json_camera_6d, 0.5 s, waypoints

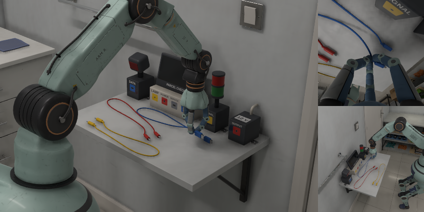R 115 79 1785, -1 90 43, 68 32 -66, 0, tips 0 -4 147, 9 7 146, -9 1 145. Base. Camera 1666, 1 -90 -43
{"arm": {"position": [0.115, 0.079, 1.785], "rotation": [0.729, -0.282, 0.624, 0.685, 0.319, -0.655], "gripper": 0.000, "thumb": [0.000, -0.004, 0.147], "index": [0.009, 0.007, 0.146], "middle": [-0.009, 0.001, 0.145]}, "base": [0.000, 0.000, 0.000]}

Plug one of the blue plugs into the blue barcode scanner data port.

{"arm": {"position": [0.067, 0.038, 1.808], "rotation": [0.493, -0.414, 0.765, 0.870, 0.219, -0.442], "gripper": 0.000, "thumb": [0.000, 0.008, 0.140], "index": [-0.005, -0.003, 0.138], "middle": [0.005, -0.003, 0.138]}, "base": [0.000, 0.000, 0.000]}
